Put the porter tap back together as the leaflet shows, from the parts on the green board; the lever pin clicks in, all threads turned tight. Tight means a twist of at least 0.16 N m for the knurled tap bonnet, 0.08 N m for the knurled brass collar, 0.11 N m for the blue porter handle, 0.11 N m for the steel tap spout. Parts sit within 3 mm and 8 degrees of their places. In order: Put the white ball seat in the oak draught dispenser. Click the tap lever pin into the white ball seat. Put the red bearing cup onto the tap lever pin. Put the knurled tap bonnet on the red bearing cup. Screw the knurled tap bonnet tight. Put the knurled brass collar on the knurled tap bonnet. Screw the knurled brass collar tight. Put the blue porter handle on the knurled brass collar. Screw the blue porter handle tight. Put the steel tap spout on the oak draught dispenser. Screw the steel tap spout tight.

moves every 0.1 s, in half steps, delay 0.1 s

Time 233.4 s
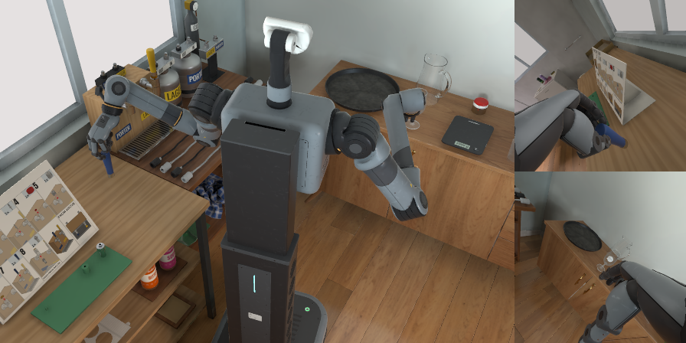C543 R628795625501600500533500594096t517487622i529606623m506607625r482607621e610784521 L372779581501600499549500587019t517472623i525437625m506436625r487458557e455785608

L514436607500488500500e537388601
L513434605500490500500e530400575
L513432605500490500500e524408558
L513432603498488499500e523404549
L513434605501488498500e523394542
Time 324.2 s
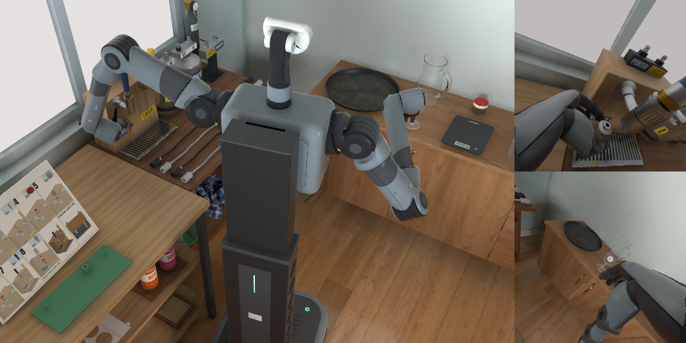C543 R627795625501600500533500594096t517487622i529606623m506607625r482607621e610784521 L373806647548552571588472461009t516472623i525439625m506455564r486457557e400697589

L517490523504500508500
L519488528505500508500
L516488525506500507500
L511490517504500506500
L506494507
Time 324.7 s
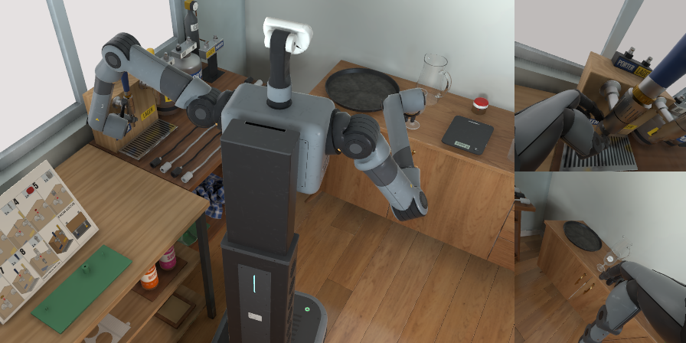C543 R628795625501600500533500594096t517487622i529606623m506607625r482607621e610784521 L377804653544553573589480460009t516472623i525439625m506455564r486457557e400696589

hold
hold
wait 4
L500496500
L500492500
L500490500
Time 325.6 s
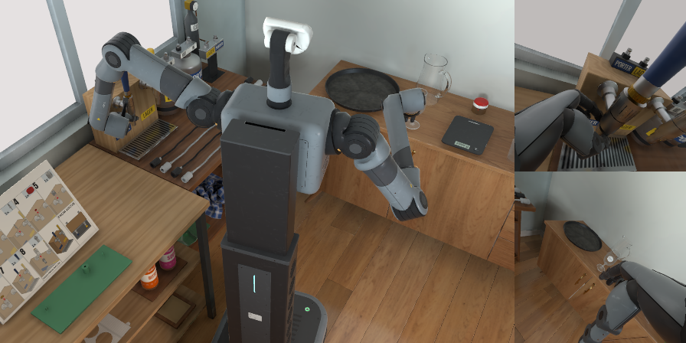C543 R627795625501600500533500594096t517487622i529606623m506607625r482607621e610784521 L377803654544552573589480460009t516472623i525439625m506455564r486457557e401695589

L500490500
hold
hold
hold
hold
hold
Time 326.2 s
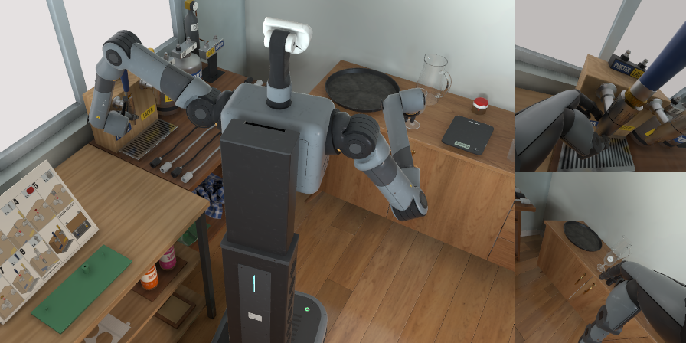C543 R627795625501600500533500594096t517487622i529606623m506607625r482607621e610784521 L377802654544553573589480460009t516472623i525439625m506455564r486457557e401694589

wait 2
L503494499500480500500t508476492i498525489
L504494500502460501500t507478493i498523490
L507494498502444501500t507479493i498522490
L509494499502434501500i498520491
L510494502500430500500t507480494i498520492
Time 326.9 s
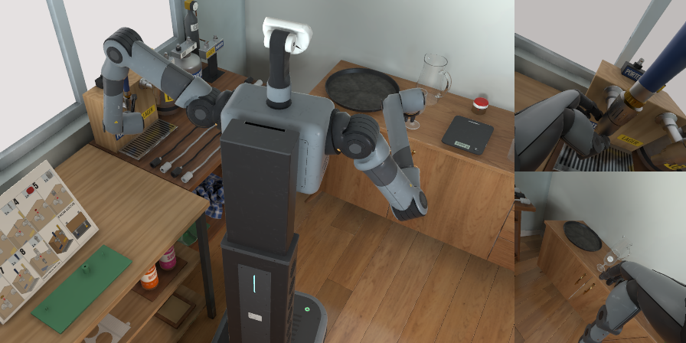C543 R627795625501600500533500594096t517487622i529606623m506607625r482607621e610784521 L377801654519552583598480491008t516472623i525439624m506455564r486457557e403692589

L509496499500428500500i498519492
L509498499500428500500i498518492
L511498500499428502500
L510498502499428502500t507481494i498517493
L509498503500428500500
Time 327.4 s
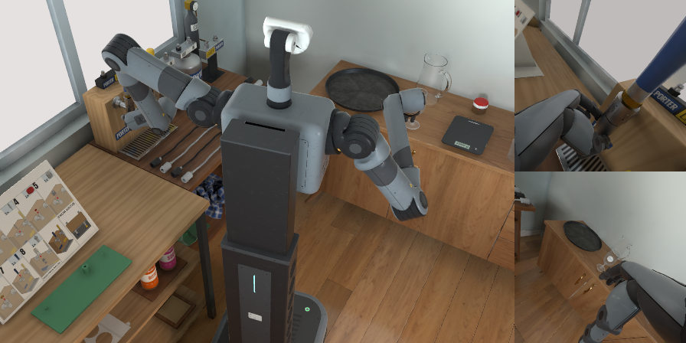C543 R628795625501600500533500594096t517487622i529606623m506607625r482607621e610784521 L377801654463552577582480553008t516472623i525440624m506455564r486457557e400697590

L511498506500428500500
L510498508500430500500
L508498507500440500500
L507498505500452500500e504556525
L505500504502472501500e505532517
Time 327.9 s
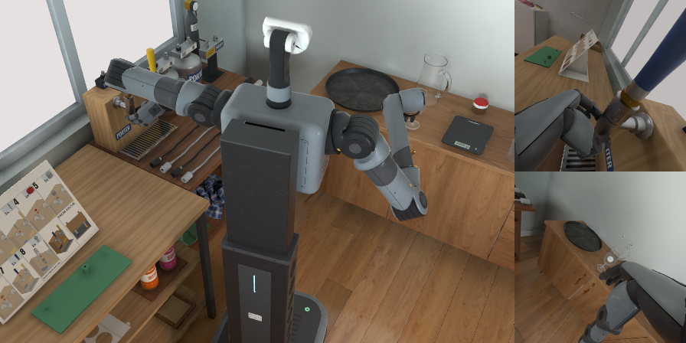C543 R627795625501600500533500594096t517487622i529606623m506607625r482607621e610784521 L378801654426553540536481591008t517472623i525440624m506455564r486457557e396719594

L504504501
L504506500t505482495
L502508501500500500500
hold
hold
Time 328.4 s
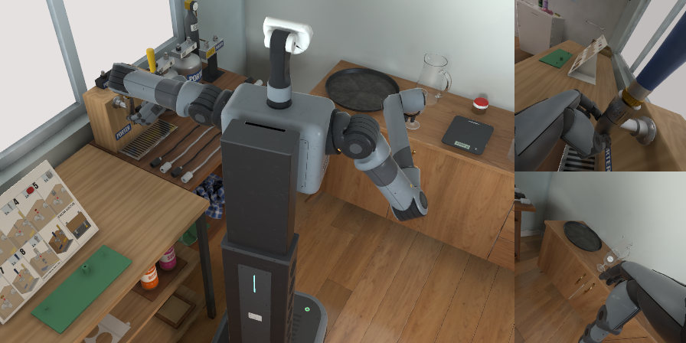C543 R628795625500600500533500594096t517487622i529606623m506607625r482607621e610784521 L378802654422552534528480594008t518472623i525439625m506455564r486457557e396724597

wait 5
L502504501t501491498i499509497
L502500501t500501500i500501500
Li500499500
L502500501500504500500t501501500i500499500
L501500498500518500500t501502500i500499500
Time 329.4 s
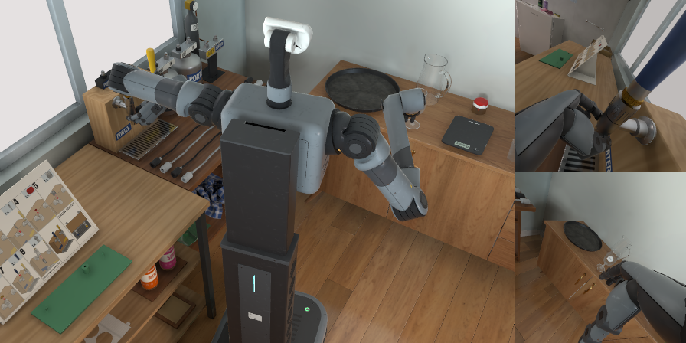C543 R628795625501600500533500594096t517487622i529606623m506607625r482607621e610784521 L378802654422552535529481594011t518473623i525436625m506455564r486457557e396723597

L500500496500536500500t500503500i500499500
L496500494501552503500t499505500i500494499m500501504r500501504
L494500493499562502500t499503500i501493499m500501507r500502506
L494500493499566502500m500501507r500502507
L494500493499566502500i500498500m500500506r500501505
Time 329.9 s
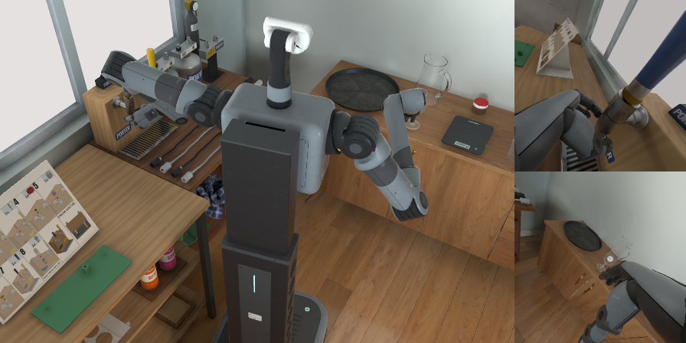C543 R628795625500600500533500594096t517487622i529606623m506607625r482607621e610784521 L378802654443552564566482573018t518478623i526430624m506456569r487459561e396712592

L492500493501568503500m500500504r500501504
L491498495501568503500m500500503
L491500495501566503500
L489500496501568503500
L488500498499568502500
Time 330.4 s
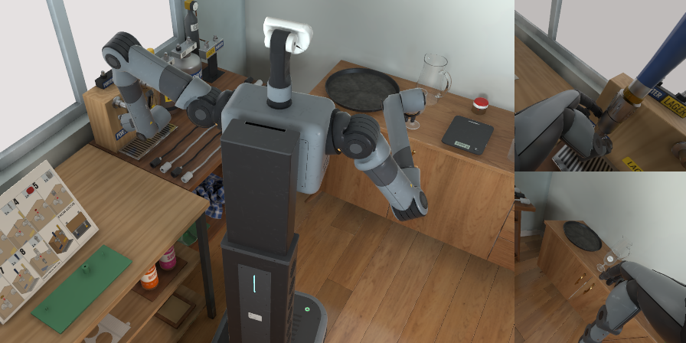C543 R628795625500600500533500594096t517487622i529606623m506607625r482607621e610784521 L378802654490550586597484520019t517478623i526429624m506457575r487460566e401696590

L487500500500568500500
L487500501501568498500
L487500501500566500500t499500500
L488500504500558500500
L490500503498546499500
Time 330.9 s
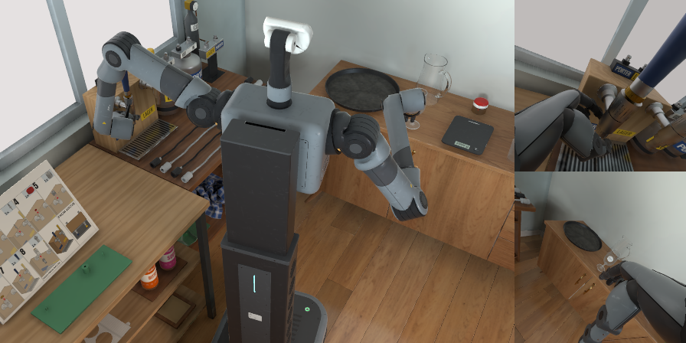C543 R628795625500600500533500594096t517487622i529606623m506607625r482607621e610784521 L377802653542550576590485460019t517478623i526429624m506457575r487460566e401695589

L496500500498526499500
hold
hold
hold
hold
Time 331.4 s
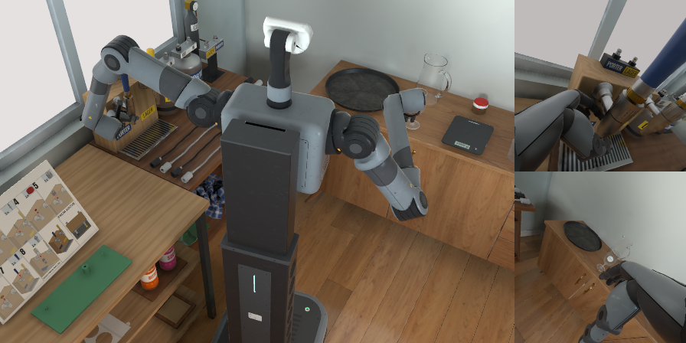C543 R628795625500600500533500594096t517487622i529606623m506607625r482607621e610784521 L376802653554551568583485446019t517478623i526429624m506457575r487460566e399698589

hold
Lt500496500i499503500
hold
Lt500496500i499503500
Lt500497500i500503500
Lt500502500i499503500
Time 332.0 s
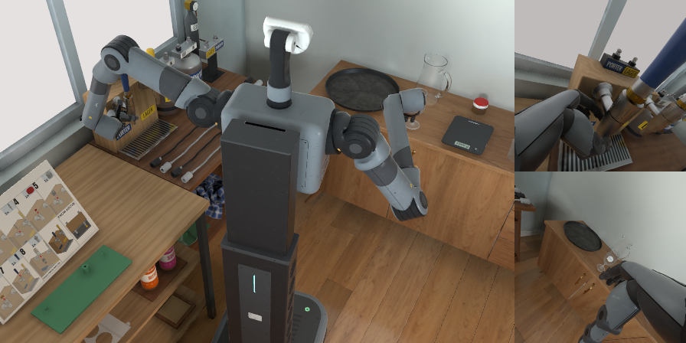C543 R628795625500600500533500594096t517487622i529606623m506607625r482607621e610784521 L376802653554551568583485446014t517475623i525432624m506457575r487460566e399698589

Li499503500
Li500503500
Li500503500
Li500504500
Lt500498500i500501500
Lt501492499i500506498m500500499r500500499
Lt501485497i499512495m500500497r500500497
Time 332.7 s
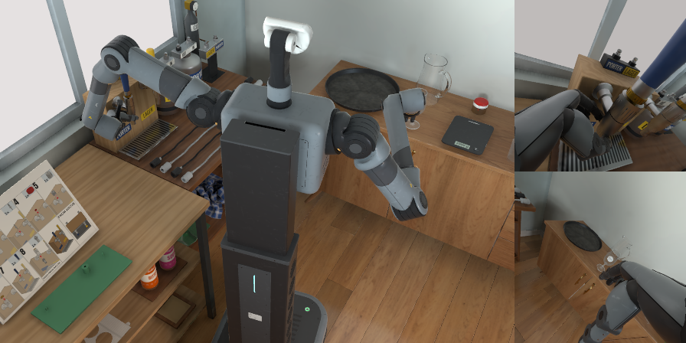C543 R627795625501600500533500594096t517487622i529606623m506607625r482607621e610784521 L376802654553551568583485446013t516476623i525437625m506457575r487460566e399698589

Lt502484496i499514495
Lt502484496i499515495m500500497r500500497
L503498499500490500500t502485496m500500497r500500497
L503498499500472500500m500500497r500500497
L507498498502456501500m500500497r500500497
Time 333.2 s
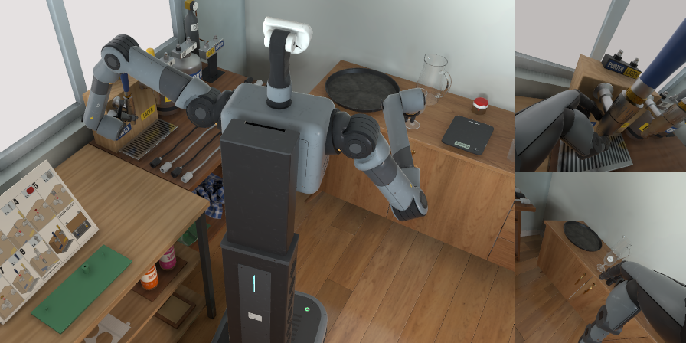C543 R627795625501600500533500594096t517487622i529606623m506607625r482607621e610784521 L376802654550551571586484451009t516473623i525438624m506456570r487460562e400697589

L509498499502442501500
L511498500500436500500t504484496i499516494m500500497r500499497
L511498500499434502500t504483495i498518493m500500497
L510498502499434502500m500500497
L509498503502432501500m500499498r500499499
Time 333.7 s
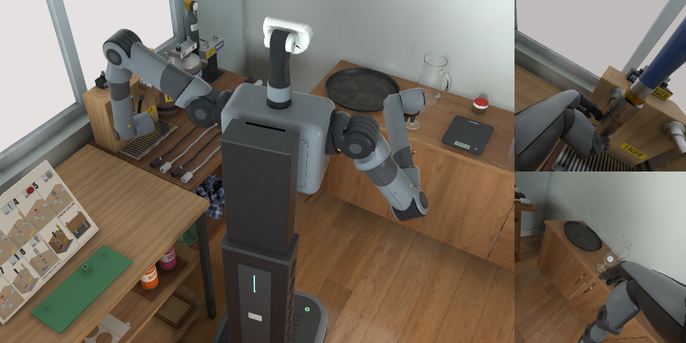C543 R627795625501600500533500594096t517487622i529606623m506607625r482607621e610784521 L377802653504551586599485504009t515473623i525438624m506456565r487459557e402693589

L511498506502432501500
L511498506499432502500
L510498508499432502500
L507498509499432502500
L507498509501434503500
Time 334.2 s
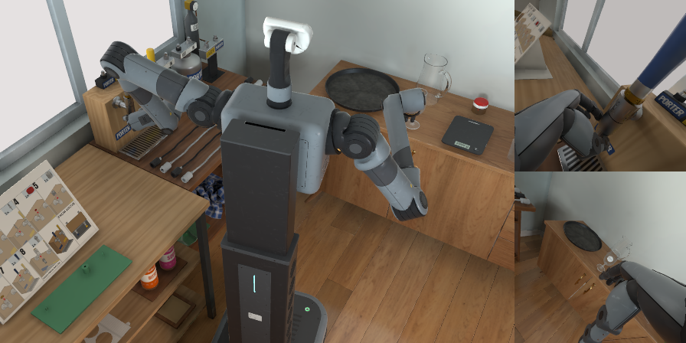C543 R628795625501600500533500594096t517487622i529606623m506607625r482607621e610784521 L378802653452551572577484562009t515472623i525438625m506455564r487458557e397703590

L507498511501434503500
L507498511500438500500
L505498510500446500500t505483496r500499500e507564528
L504498508501462503500e508546524
L502498505
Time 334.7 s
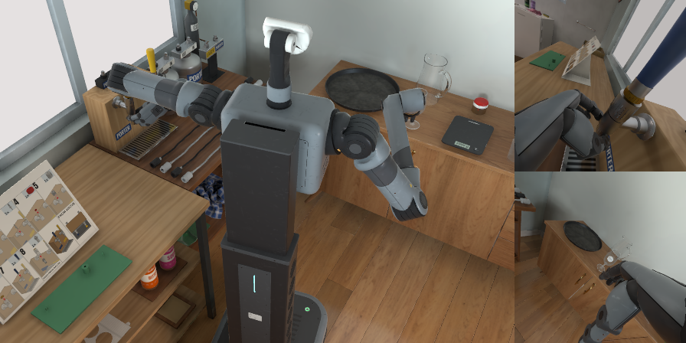C543 R627795625501600500533500594096t517487622i529606623m506607625r482607621e610784521 L379802654422551536533485593009t516472623i525438625m506455564r486458557e396723596

hold
hold
hold
L499498502500498500500t502492498i499510497
Lt500501500i500501500
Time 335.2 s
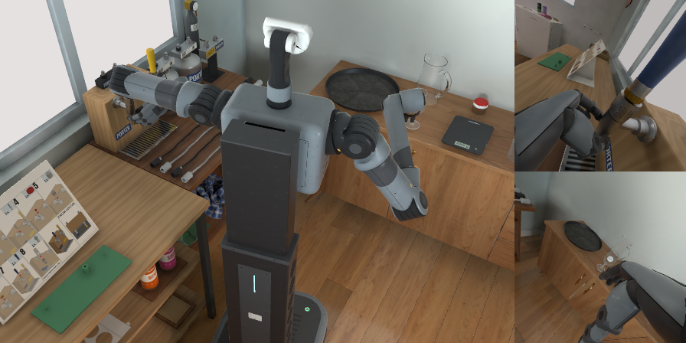C543 R627795625501600500533500594096t517487622i529606623m506607625r482607621e610784521 L379802654420551533529485594009t516472623i525437625m506455564r486457557e397726598

L499500502i500499500
L499500502500504500500t500502500i500499500
L498500499500520500500t500502500i500499499
L495500496500536500500t500503500i500499499
L495500492502552501500t501504500i501496499m500501504r500501504
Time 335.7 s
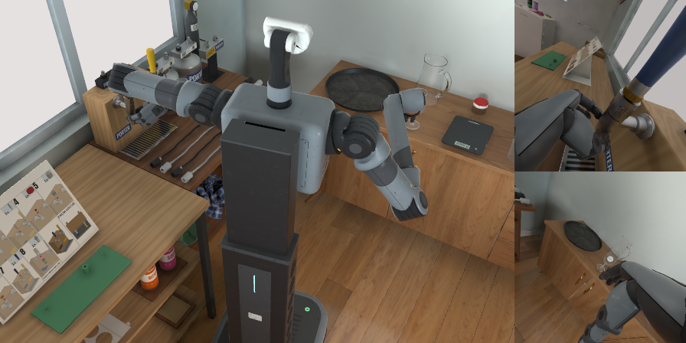C543 R628795625500600500533500594096t517487622i529606623m506607625r482607621e610784521 L379802654424551540538485591014t515474623i525433625m506455564r486457557e396724597

L493498491502562501500i500495500m500500506r500501505
L493500491500566500500m500500506r500501505
L492500493500566500500i500499501m500500506r500501505
L491500495500566500500m500500505r500501504
L489500494500568500500t500500501i500501500r500501504
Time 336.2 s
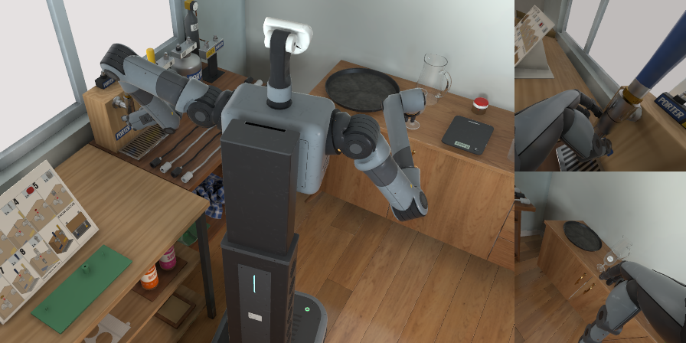C543 R628795625500600500533500594096t517487622i529606623m506607625r482607621e610784521 L378801654459550576582485555019t516478623i526429625m506456572r487459564e397705590

L489500496500568500500m500500502
L488500498498568499500
L487500500499568497500
L487500500501568498500
L487500500500566500500
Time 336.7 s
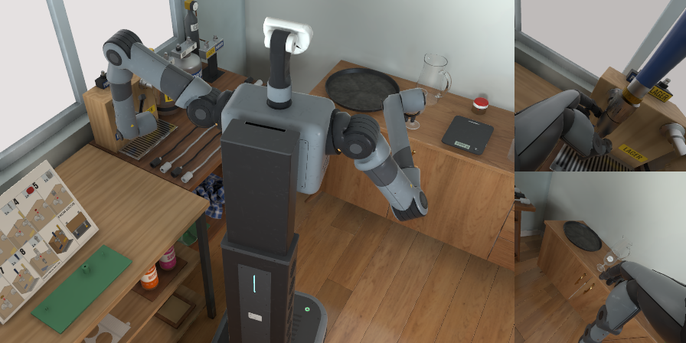C543 R628795625500600500533500594096t517487622i529606623m506607625r482607621e610784521 L377801654512550586599485495019t516478624i526430625m506456575r487460567e402693589

L487500501498566499500
L489500502498558499500
L490500503500546500500
L495498502500526500500
hold
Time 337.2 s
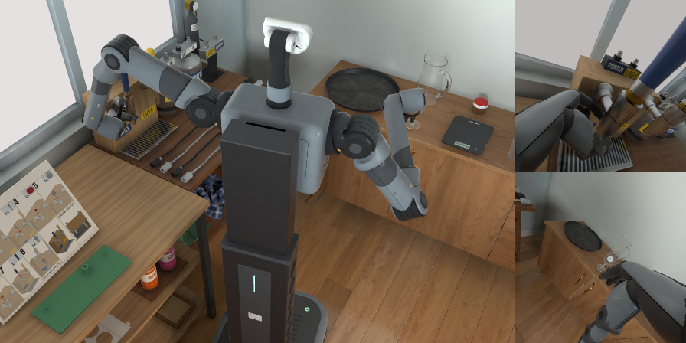C543 R627795625500600500533500594096t517487622i529606623m506607625r482607621e610784521 L376802654552550569584485447019t516478624i526430625m506456575r487460567e400697589

hold
hold
hold
Lt501496500i500503500
Lt501494500i500505500
Lt500494500i499505500
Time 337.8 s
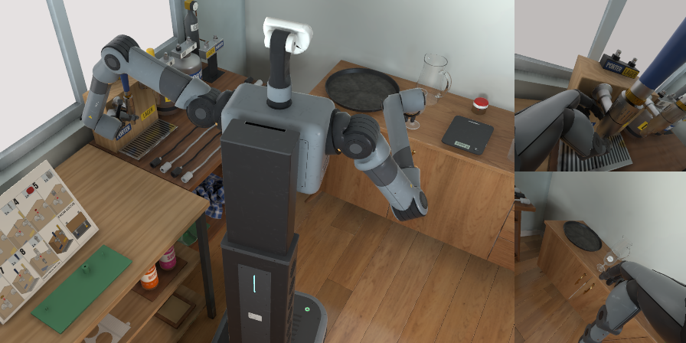C543 R628795625500600500533500594096t517487622i529606623m506607625r482607621e610784521 L376801654553551568583485446017t516477624i526430625m506456575r487460567e399698589

Lt500500499i499505500
Li499505500
Li499505500
Lt501498500i500502500
Lt501490498i499507497m500500499r500500499
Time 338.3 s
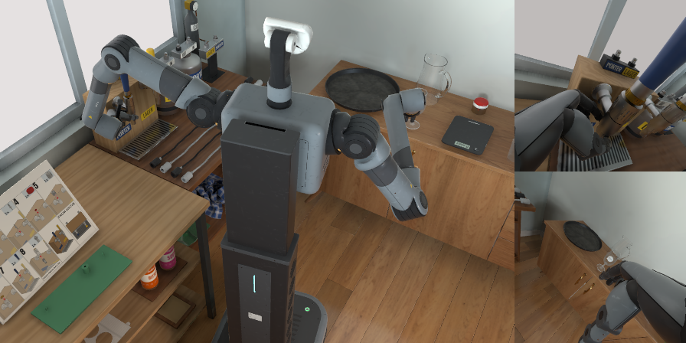C543 R628795625500600500533500594096t517487622i529606623m506607625r482607621e610784521 L376801654553551568583485446013t516476623i525438625m506456575r487460567e399697589

Lt501484496i499512495m500500497r500500497
Lt501484496i499512495
L501500498500498500500i499513496m500500497r500500497
L501500496500482500500t502485497m500500497r500500497
L503498497500464500500t503484497i499514495m500500497r500500497
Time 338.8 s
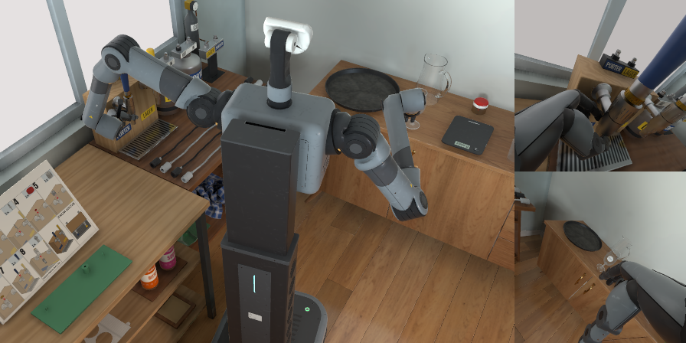C543 R628795625500600500533500594096t517487622i529606623m506607625r482607621e610784521 L377801654553551568583485447009t516473623i525439624m506456572r487460564e400697589

L508498496500448500500t503483496i499516494m500500497r500500497
L510498497502438501500t503482495i499517493m500500497r500500497
L511498498502434501500t503481494i498518492m500500497
L511498500500434500500m500500497r500499498
L511498500500432500500t504482495m500500497r500499498
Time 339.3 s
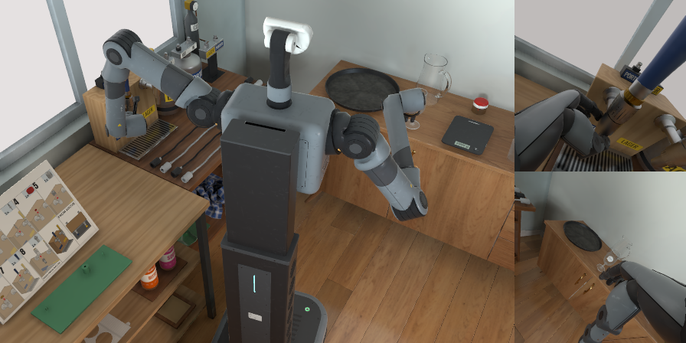C543 R627795625501600500533500594096t517487622i529606623m506607625r482607621e610784521 L377801654509550586599484498008t515472623i525438625m506456566r487460559e402693589

L511498500501432503500
L510498502499432502500
L511498504500432500500m500499499r500499499
L511498504502434501500
L511498506501434503500
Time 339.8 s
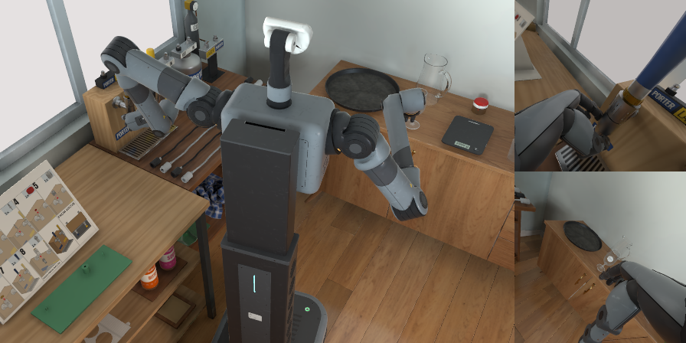C543 R628795625501600500533500594096t517487622i529606623m506607625r482607621e610784521 L378801653462551577584484552009t515472623i525438625m506456564r487458557e398701590

L510498508499432502500
L510498508499434502500
L510498508501442503500
L508498507502454501500
L507498505502474501500
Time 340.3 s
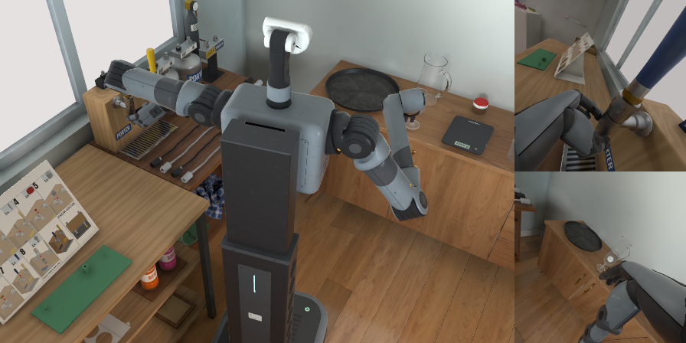C543 R627795625501600500533500594096t517487622i529606623m506607625r482607621e610784521 L378801654423551539536485592009t516472623i525438625m506455563r486458556e396725596

L506498502501490503500
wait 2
Lt502487496i499514495
L504500501t501496499i500505499
Lt500501500i500499500
L504498501500504500500t500501500i500499500
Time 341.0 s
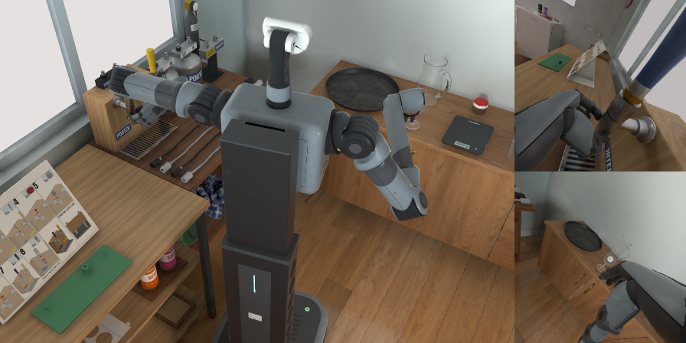C543 R627795625501600500533500594096t517487622i529606623m506607625r482607621e610784521 L379802654420551532529485595010t517472623i525437625m506455563r486458556e397727597

L501498498500518500500t500502500i500499499
L497500497502536501500t500502500i500499499
L494498493502552501500t500505500i501496499m500500502r500501502
L492498493502562501500t500503500i500495500m500501506r500501505
L492498493502566501500t500502500m500502507r500502506
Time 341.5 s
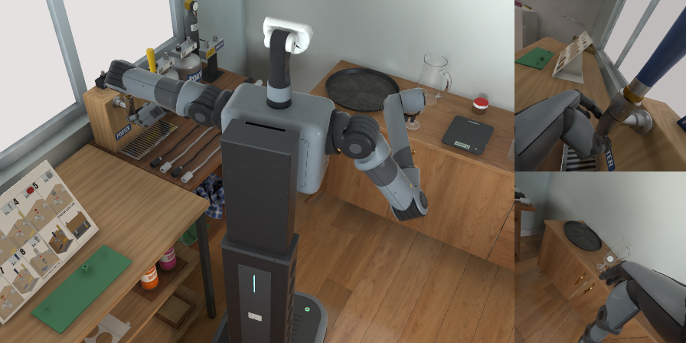C543 R628795625500600500533500594096t517487622i529606623m506607625r482607621e610784521 L379801654434550556557485581017t517477623i525432624m506455564r487458558e396714592

L491500495501566498500m500501507r500501506
L491500497501566498500m500500505r500501505
L491500497500568500500m500499504
L488498498500568500500i500501500r500500502
L487498500501568498500
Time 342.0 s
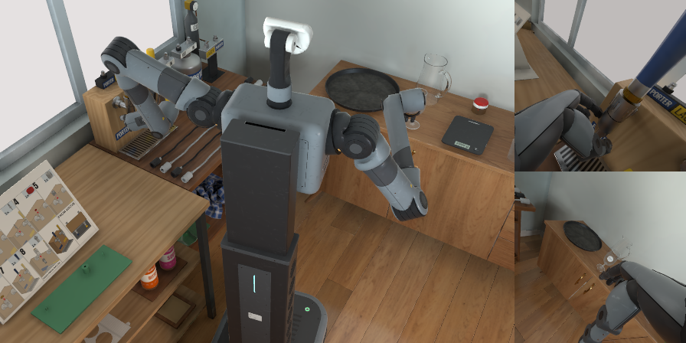C543 R628795625500600500533500594096t517487622i529606623m506607625r482607621e610784521 L378802654474550582591485538019t516478623i526429625m506456573r487460565e399698590

L487500500501568498500
L487500500500568500500
L487500501500568500500
L488500504500566500500
L489500502500558500500
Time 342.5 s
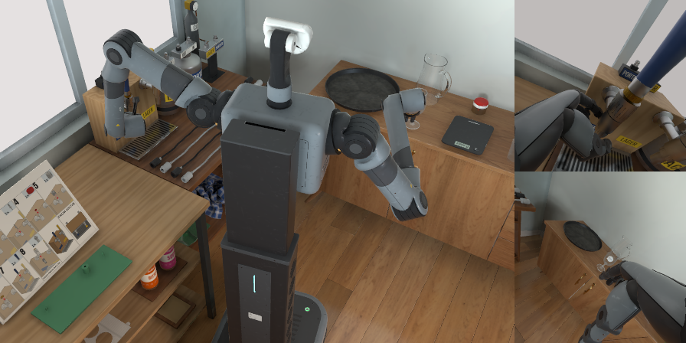C543 R628795625500600500533500594096t517487622i529606623m506607625r482607621e610784521 L377801654528550582596485476018t516478623i526430625m506456575r487460566e402694590

L490500503499546497500
L495500502498526499500
L499498502
hold
hold
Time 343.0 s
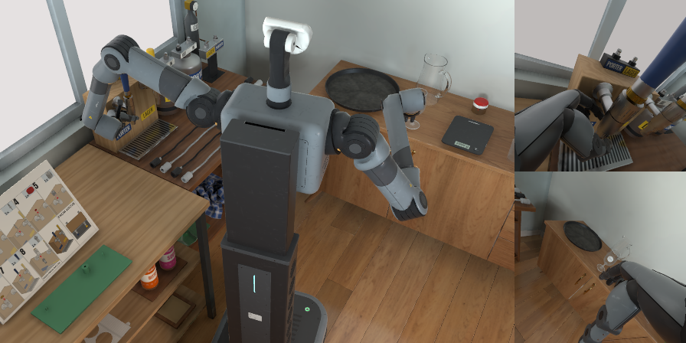C543 R627795625501600500533500594096t517487622i529606623m506607625r482607621e610784521 L376802654553551567583485446018t516478623i526430625m506456575r487460566e400698589

hold
hold
Lt500496500i499504500
hold
Li499504500
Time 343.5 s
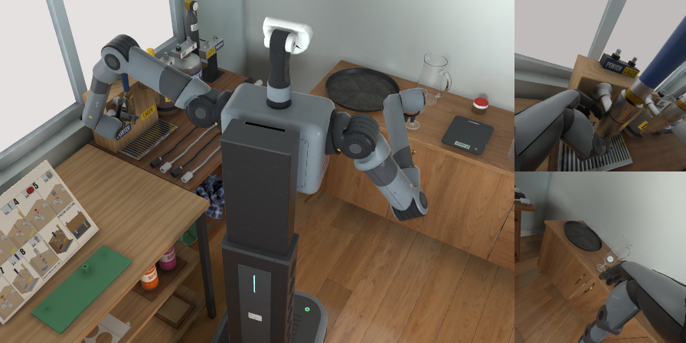C543 R627795625501600500533500594096t517487622i529606623m506607625r482607621e610784521 L376802654553551568583485446016t517476623i525432625m506456575r487460566e400697589

Lt500502500i499504500
Li500504500
Li500504500
Lt501497500i500502499
Lt501489498i499509497m500500498r500500498
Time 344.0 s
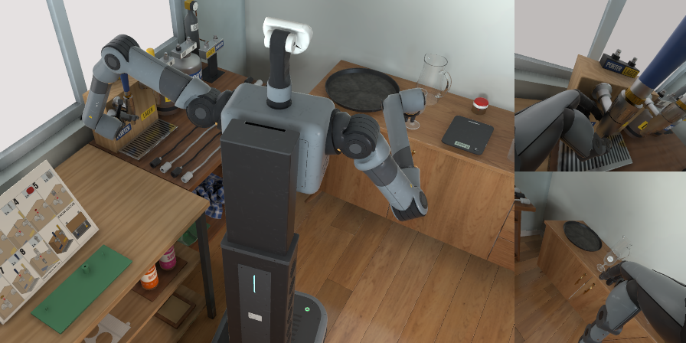C543 R627795625501600500533500594096t517487622i529606623m506607625r482607621e610784521 L376802654553551568583485446014t516477623i525437625m506456575r487460566e400697589

Lt502483496i499515494m500500497r500500497
Lt501488497i499512496m500500497r500500497
L501500498500490500500t502488497i499513496m500500497r500500497
L503500497500474500500m500500497r500500497
L507498498502456501500t502487497m500500497r500500497
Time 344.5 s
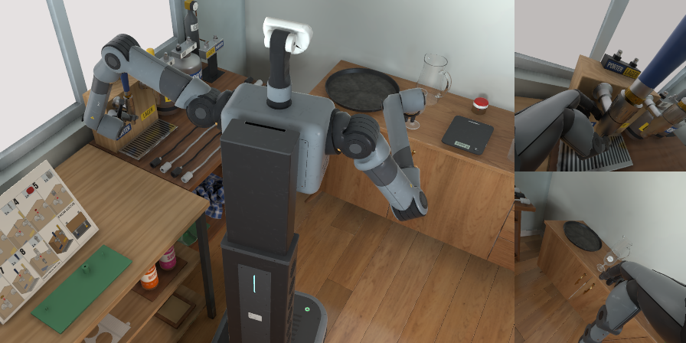C543 R627795625501600500533500594096t517487622i529606623m506607625r482607621e610784521 L377802654549551570586485451010t516474623i525438624m506456570r487460562e400697589

L510498497502442501500i499513495m500500497r500500497
L510498497500434500500t503485496i499515494m500500497
L509498499500432500500t503484496i498517493m500500497r500499498
L509498499502434501500i499518493m500500497r500499498
L509498499502434501500t504484496
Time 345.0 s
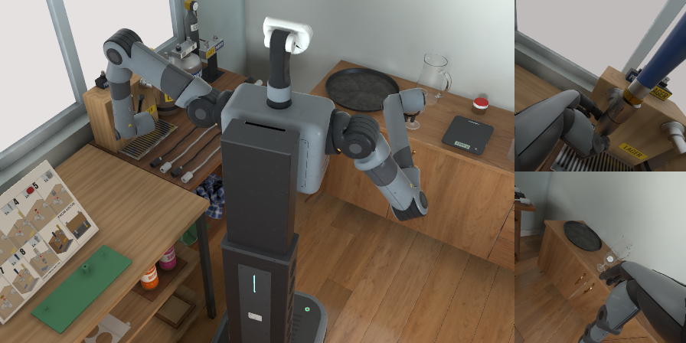C543 R628795625501600500533500594096t517487622i529606623m506607625r482607621e610784521 L377801654504551586599485505009t515472623i525439624m506456566r487459558e402693589

L511498500500432500500m500499498r500499499
L510498502499432502500
L511498504499432502500
L511498504500432500500
L511498506502432501500
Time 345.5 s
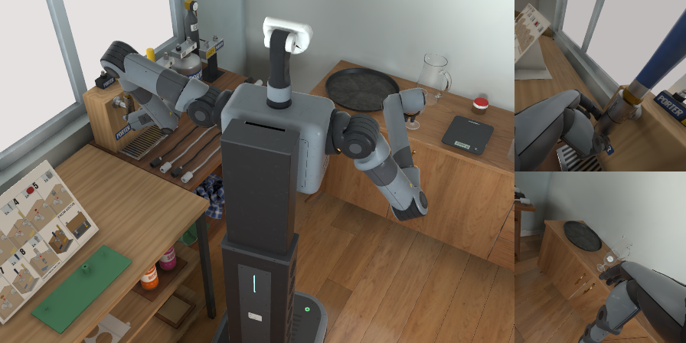C543 R627795625501600500533500594096t517487622i529606623m506607625r482607621e610784521 L378801654452551572577485562009t516472623i525438624m506455563r487458557e398703590

L510498508501432503500
L510498508499438502500e503578533
L508498507499448502500
L507498505501464503500
L506498502502482501500
